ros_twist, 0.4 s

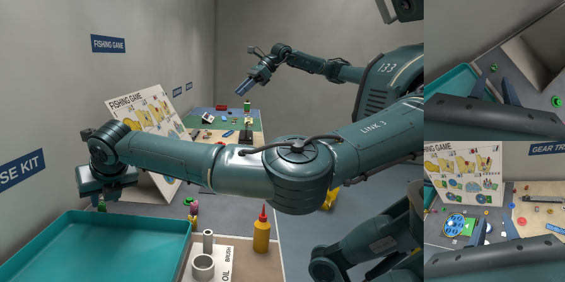R 533 -225 243, 62 39 -68, 53 -85 0, 35. L 672 357 63, 48 -35 -80, -59 -81 0, 33. Base. Camera 253 786 374, 34 -89 -30, -93 -36 1

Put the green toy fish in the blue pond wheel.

right_twist: {linear: {x: 0.000, y: 0.000, z: 0.000}, angular: {x: 0.00, y: 0.00, z: 0.00}}
right_gripper: {position: 0.035}
left_twist: {linear: {x: 0.041, y: -0.023, z: -0.040}, angular: {x: 0.03, y: 0.01, z: 0.00}}
left_gripper: {position: 0.033}
cmd_vel: {linear: {x: 0.000, y: 0.000}, angular: {z: 0.000}}
